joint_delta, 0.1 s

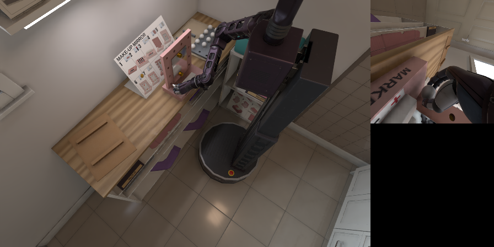R joints 50 29 -110 106 -29 -64 27, 446 -8 872, 83 -27 -49, 26 96 -10, 27, tips 13 20 104, 21 59 106, 6 59 105, -8 34 48, -18 34 43. Torso joints 780. Base. Camera 83 590 1817, 21 -38 -90, -91 -42 -4

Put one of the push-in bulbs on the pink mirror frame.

R503501503496503508500485t502529490i498484496m499485495r500500500l500500500 B500500500
